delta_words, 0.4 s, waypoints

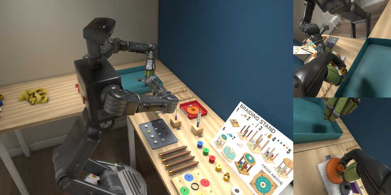R 66 930 1351, 0 100 2, 56 -1 83, 15, tips 15 31 124, 23 62 125, 6 59 125, -10 43 56, -22 42 51. L 1 853 1512, -1 100 -1, 12 1 99, 17, tips 15 -29 124, 23 -60 126, 7 -61 125, -10 -43 56, -22 -41 51. Base. Camera 983, -1 57 82, 100 1 0

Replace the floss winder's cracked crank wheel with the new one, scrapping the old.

R down 8 cw 1 close 15t502517494i498488496m500495498r500500500l500500500 L right 0 tipaway 0 close 15t501488497i499506498m499505498r500501500l500500500 B500500500
